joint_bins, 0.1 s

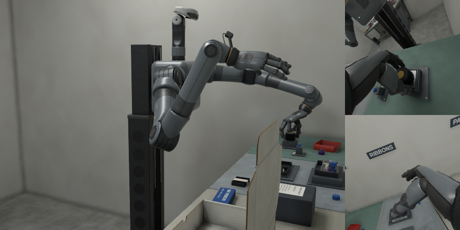R joints 10 45 44 126 -114 82 -119, 489 -317 1186, 56 65 -51, 80 -58 14, 96, tips 17 -13 122, 29 106 123, 6 107 125, -18 107 121. L joints 75 50 -81 62 124 -100 -127, 570 256 839, 0 -1 -100, 89 45 -1, 57, tips 16 -10 124, 27 -83 125, 6 -84 124, -13 -40 66. Torso joints 596. Base. Camera 542 -1565 1232, -31 94 -17, 95 32 0

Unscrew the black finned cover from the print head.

129 129 128 127 128 128 128 255 128 128 128 128 128 128 128 128 128 128 128 128 133 123 121 132 117 121 100 153 128 128 128 128 128 128 128 128 128 128 128 128 127 128 128 128
